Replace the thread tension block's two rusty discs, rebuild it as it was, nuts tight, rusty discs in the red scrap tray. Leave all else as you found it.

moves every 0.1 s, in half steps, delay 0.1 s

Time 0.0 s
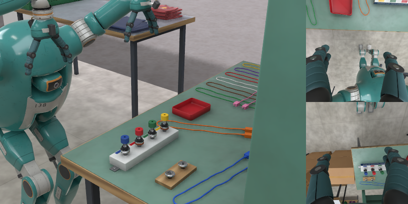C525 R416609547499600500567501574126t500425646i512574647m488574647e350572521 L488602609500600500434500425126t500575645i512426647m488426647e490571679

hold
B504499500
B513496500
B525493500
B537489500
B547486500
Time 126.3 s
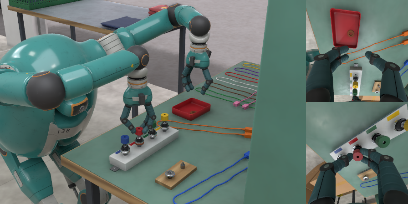C525 R486654525500600500590500544015t500484644i512515646m488516646e432599473 L539646585500600500576500435040t500529645i512472646m488472646e524594659

R503500495500390500500e502512498
R503498495498390500500
R504500497498390498500
R504500497500390500500
R504500497500390500500e507512503
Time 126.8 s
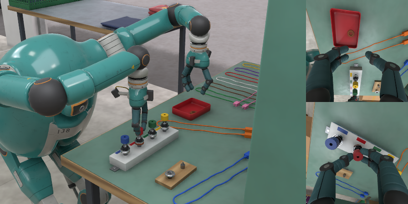C525 R487654524500600500518500598015t500484644i512515646m488516646e433603473 L539646585500600500576500435040t500529645i512472646m488472646e524594659

R504500499498390498500
R502498500498390498500
R502500500498388500500t500511496m500489496e504510501
R502500500500388500500
R502500500500390500500
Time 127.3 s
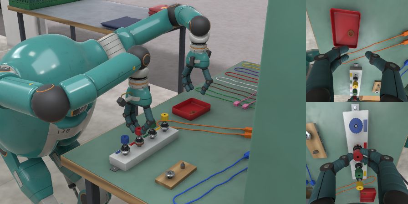C525 R487654524500600500419500558015t500484644i512515646m488516646e434607473 L539646585500600500576500435040t500529645i512472646m488472646e524595659

R502500500498390498500e505506503
R502500502498390498500t500506498i500496498m500494498
R500500500500388500500t500500499i500501500m500499500
R500500500500414500500t500499500i500502500m500502500
R500500500500458498500t500498500i500503500m500503500
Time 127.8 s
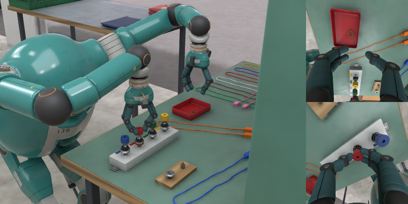C525 R487654525500600500408500460016t500483645i512515646m488516646e435610473 L539646585500600500576500435040t500529645i512472646m488472646e524594659

Rt500497500i500504500m500504500
R500500500500498500500t500496500i500504500m500504500
Rm500504500
Ri500503500
R500500500500526500500t500499500
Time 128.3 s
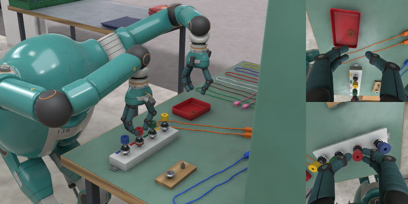C525 R487654525500600500418500443025t500478645i512520646m488521647e435611473 L539646585500600500576500435040t500529645i512472646m488472646e524594659

R502500498500570500500t500499500i500502500e498486500
R502500498500598500500
R500500498502608500500t500499501
R500500498502610500500
R500500498500610502500e498486500
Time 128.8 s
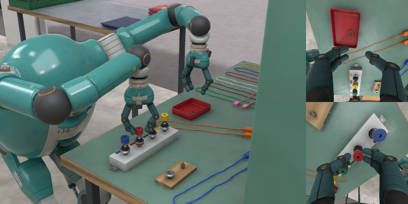C525 R488654525500600500400500494028t500477645i512522646m488523647e435609473 L539646585500600500576500435040t500529645i512472646m488472646e524594659

R500500498500610502500
R498500498500610500500
R498500498502610500500e494482499
R498500500502612500500
R498498500500612500500
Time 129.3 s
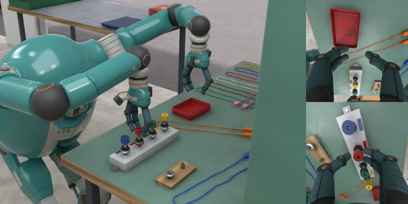C525 R487654524500600500452500588029t500476646i512523646m488523647e433605473 L539646585500600500576500435040t500529645i512472646m488472646e524595659

R498500500500610500500
R498500500500610500500e496486501
R498500500502610500500
R498500500502610500500e496482503
R498500500500610500500
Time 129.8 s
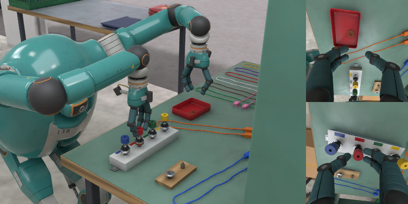C525 R487654524500600500542500591029t500476646i512523646m488523647e432602473 L539646585500600500576500435040t500529645i512472646m488472646e524595658

R498498502500610500500
R501500504502610500500e496484503
R500500502502610500500
R500500502500610500500e495476505
R500500502502610500500
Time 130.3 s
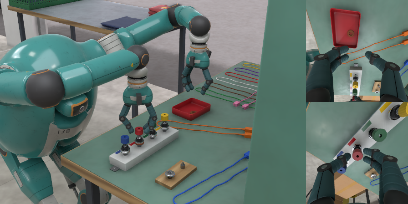C525 R486654524500600500600500501029t500476646i512523646m488523647e431597474 L539646585500600500576500435040t500529645i512472646m488472646e524595659

R500500502502610500500
R500500502500610502500t500506500i500496501m500495500e497480507
R502500502500612500500
R502500502500586500500t500506500i500496500m500495500
R500500500502542500500t500502500i500499500m500499500
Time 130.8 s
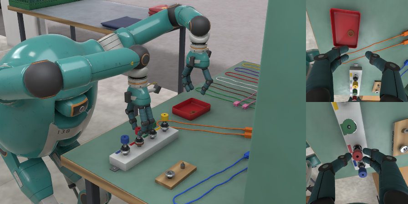C525 R487654525500600500552500415023t500480646i512521647m488520647e431591476 L539646585500600500576500435040t500529645i512472646m488472646e524595659

Rt500505498i500497499m500497499
Rt500510495i500493497m500493497
Rt500513495i500490497m500491497
R500500500498474500500t500513495i500491497
R500498498498432500500t500514494i500490497m500491497e504508499
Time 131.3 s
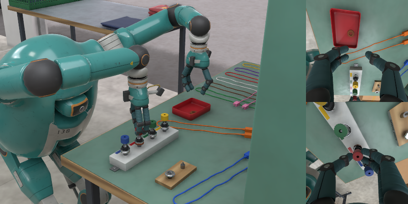C525 R487654525500600500536500407016t500483645i512517646m488516646e430591476 L539646585500600500576500435040t500529645i512472646m488472646e524595659

R500498498500402500500t500514494
R499498496500390500500t500515494i500489497m500490497
R499498496500388500500e501516494
R499498496498388500500
R501498496498390498500
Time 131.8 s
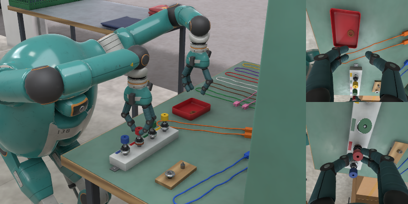C525 R486654525500600500594500465015t500484645i512517646m488515646e431595474 L539646585500600500576500435040t500529645i512472646m488472646e524595659

R501498496500390500500t500513495i500491497m500492497e503520495
R501500496500388500500t500512496i500492497m500493498
R502500498498388500500t500511496m500494498e504512499
R502498498498390500500t500510496i500493497
R504500497500390500500t500509497i500493498m500495498
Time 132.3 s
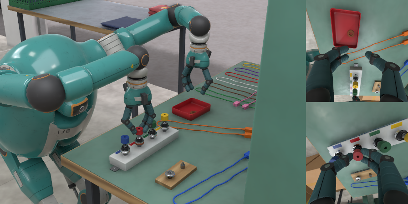C525 R486654524500600500578500563015t500484645i512517646m488516646e432600473 L539646585500600500576500435040t500529645i512472646m488472646e524595659

R504500497500388500500t500508497i500494498e502512498
R502500498498390498500m500495498
R502500500498388498500t500507497
R502500500498388500500
R502500500498388500500
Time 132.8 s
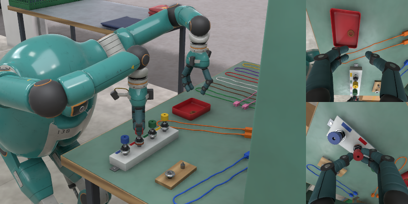C525 R487654524501600500497500600016t500484645i512518647m488517646e433604473 L539646585500600500576500435040t500529645i512472646m488472646e524595659

R502500500498390500500e504508501
R502500500500390500500t500509496i500492497m500493497
R500500500500388500500
R500500500498388500500m500492497e502510500
R500498500498390500500t500511496i500491497
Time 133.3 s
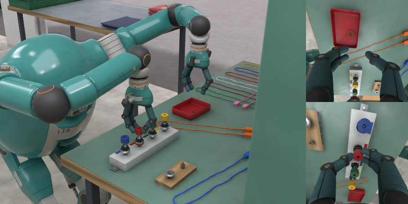C525 R487654525500600501408500538016t500484645i512517646m488516646e434608473 L539646585500600500576500435040t500529645i512472646m488472646e524594659

R500498500498388500500t500505498i500496499m500496499
R500498500500388498500t500500501i500500501m500500501e500508498
R500498500500414498500t500499500i500502500m500502500
R500500498500458500500t500497500i500503500m500503500
Rt500497499i500504499m500504499
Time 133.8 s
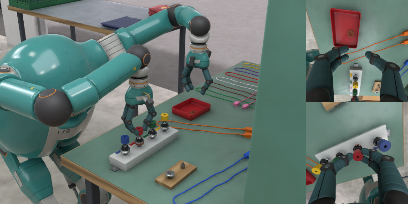C525 R487654525500600500413500451018t500483646i512518647m488517646e435610473 L539646585500600500576500435040t500529645i512472646m488472646e524595658

Rt500497500m500504500
Rt500497500
Rt500497500
R500500500500524500500i500501501
R500498500500568500500t500498500
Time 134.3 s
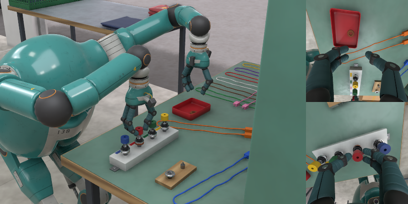C525 R487654525500600500418500442026t500478645i512522646m488522646e435611473 L539646585500600500576500435040t500529645i512472646m488472646e524595658

R500498500500600500500m500501500
R500500498500610500500i500501500e496486499
R500502498502612500500
R500500498502610500500
R500500498500610500500e498486498
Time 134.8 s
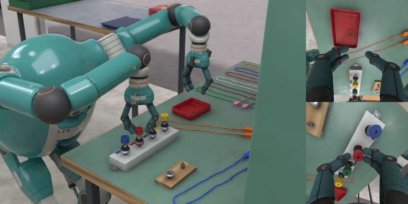C525 R487654524500600500403500523029t500476645i512523647m488522646e434608473 L539646585500600500576500435040t500529645i512472646m488472646e524594659

R500498498500612500500
R498500498500612500500
R498500498502610500500e496484501
R498500500502610500500
R498500500502612500500
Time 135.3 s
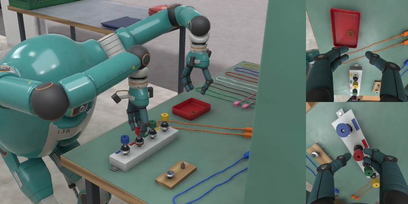C525 R487654524500600500470500595029t500476645i512523647m488523646e433605473 L539646585500600500576500435040t500529645i512472646m488472646e524595659

R498500500502610502500e496486501
R498500500500610502500
R498500500500612500500
R498500502500612500500e494480501
R498500502502612500500
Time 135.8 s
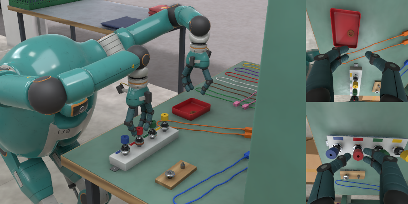C525 R487654524500600500566500575029t500476645i512523647m488523646e432601473 L539646585500600500576500435040t500529645i512472646m488472646e524595659

R500500502502610500500
R500500502500610500500e499482506
R500498502500612500500
R500500502502612500500e495478505
R500500502502612500500
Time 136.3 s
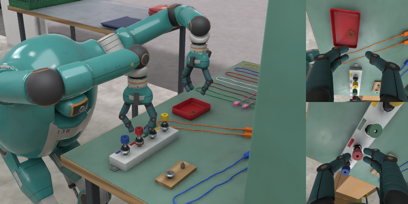C525 R486654525500600500598500481029t500476645i512523647m488523646e431596474 L539646585500600500576500435040t500529645i512472646m488472646e524595659

R502500502500610500500t500505500i500495500m500496500
R502500502500610500500e498476509
R500500502502586500500t500505500i500495500
R500498500502542500500t500504500i500495500m500496500
Rt500501500i500499500m500501500
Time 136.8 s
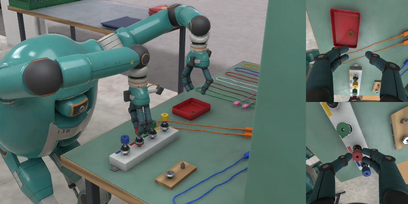C525 R487654525500600500540500408022t500480646i512519647m488519646e430590476 L539646585500600500576500435040t500529645i512472646m488472646e524595659

Rt500506498i500496499m500497499
Rt500512495i500492497m500493498
R500500500498476500500t500516493i500489496m500489497
R500500498498432500500m500491497
R500500498500400500500t500516494i500488496m500491497
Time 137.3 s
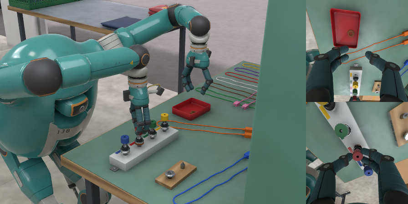C525 R487654525500600500542500409017t500483645i512517646m488516645e431591476 L539646585500600500576500435040t500529645i512472646m488472646e524595659

R500500498500390500500e503520493
R500500498500388500500
R499500496500390500500
R499500496500390500500e501514496
R501500496498388498500
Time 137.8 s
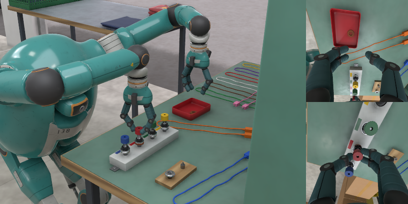C525 R486654525500600500597500474016t500483645i512517646m488516645e431597474 L539646585500600500576500435040t500529645i512472646m488472646e524595659

R501500496498390498500
R501500496498390500500
R502500498498388500500t500514494e506514501
R504500497500388500500
R504500497500390500500t500513495i500489496m500492497
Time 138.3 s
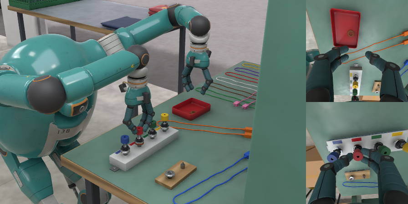C525 R486654524500600500564500577016t500484645i512517646m488516646e432601473 L539646585500600500576500435040t500529645i512472646m488472646e524595659

R504500497498390500500t500512495e507510503
R504500497498390500500
R502500500498390500500
R502500500500388500500e502510500
R502500500500388500500
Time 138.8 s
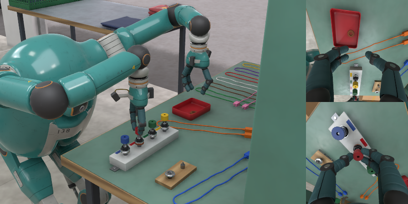C525 R487654524500600500467500594016t500484645i512517646m488516646e433605473 L539646585500600500576500435040t500529645i512472646m488472646e524594659

R502500500498390498500
R502500500498390498500
R500500500500390500500e502510500
R500500500500388500500
R500500500498388498500t500507497i500494498m500495498
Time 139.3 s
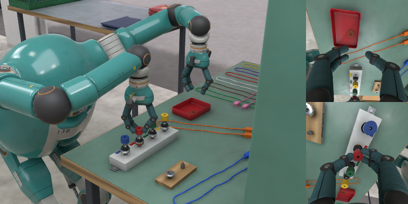C525 R487654525500600500402500520016t500484645i512517646m488516646e435609473 L539646585500600500576500435040t500529645i512472646m488472646e524595659

R500500500498388498500t500501500i500500501m500500501
R500500500500414500500t500499500i500502500m500502500e502504502
R500500498500458500500t500498500i500503500m500503500
Rt500497500i500504500m500504500
Rt500497500i500504500m500504500
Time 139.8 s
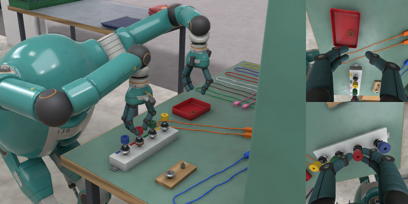C525 R487654525500600500418500443020t500481645i512519647m488518646e435611473 L539646585500600500576500435040t500529645i512472646m488472646e524594659

Rt500497500
Rm500501500
R500500500500526500500t500498500m500501500
R500500500500570500500t500498500
R502500500500600500500
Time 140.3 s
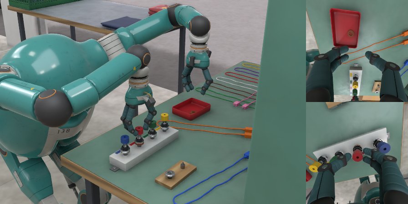C525 R487654525500600500417500444027t500478645i512522647m488522646e435611473 L539646585500600500576500435040t500529645i512472646m488472646e524594659

R502500498500608500500e496484499
R500500498502610500500
R498500498502610500500
R498500498502610500500
R500498498500612500500e498486500
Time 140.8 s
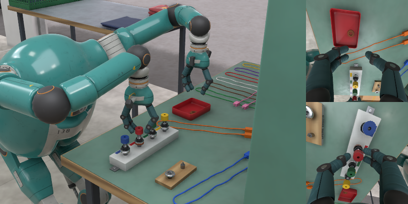C525 R487654524500600500409500542029t500476645i512523647m488522646e434608473 L539646585500600500576500435040t500529645i512472646m488472646e524595659

R500498498500612502500
R498500500502610502500e494482499
R498502500502610500500
R498500500500612500500
R498500500500612500500e496486501
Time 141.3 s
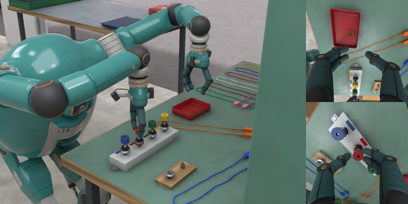C525 R487654524500600500480500598029t500476645i512523647m488522646e433604473 L539646585500600500576500435040t500529645i512472646m488472646e524594659

R498500500502610500500
R498500500502610500500e496482503
R498498502500612500500
R498500502500612500500
R498500502502610500500e496484503
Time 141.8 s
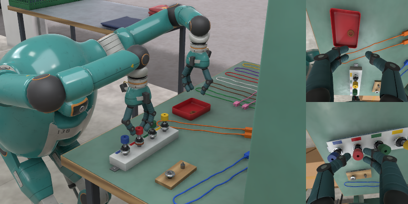C525 R487654524500600500581500559029t500476645i512523647m488522646e432600473 L539646585500600500576500435040t500529645i512472646m488472646e524595659

R500500502502612500500
R500500502502612500500e495476505
R500500502502610500500
R500498502500610500500
R500500502500612502500t500505500i500495500m500496501
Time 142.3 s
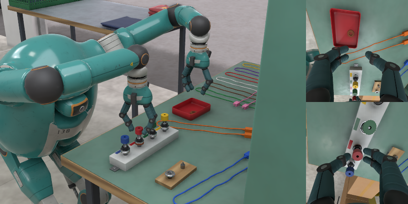C525 R486654525500600500596500470029t500476645i512523647m488522646e431595474 L539646585500600500576500435040t500529645i512472646m488472646e524595659

R502500502502610502500e497480507
R502500500502586500500t500505500i500495500m500496500
R500500500500542500500t500501500i500499500m500499500
R500502500500512500500t500505499i500497499m500497499
Rt500510496i500493497m500493497
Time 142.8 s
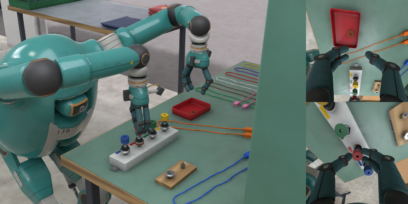C525 R487654525500600500536500407021t500480646i512518647m488519647e430591476 L539646585500600500576500435040t500529645i512472646m488472646e524595659

Rt500514494i500490496m500490496
R500500498500474500500
R500498498498432500500t500513495i500490497m500490497
R500498498498402498500t500514495i500489497e501512496
R500498498500392498500t500515494m500489497
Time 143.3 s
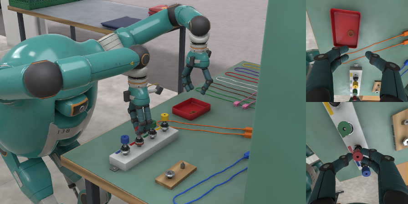C525 R487654525500600500548500412017t500482645i512516646m488517646e431592475 L539646585500600500576500435040t500529645i512472646m488472646e524595659

R499498496500390500500i500489496
R499498496498390500500
R500500498498390500500e504514497
R499500496500392500500
R501500496500390500500
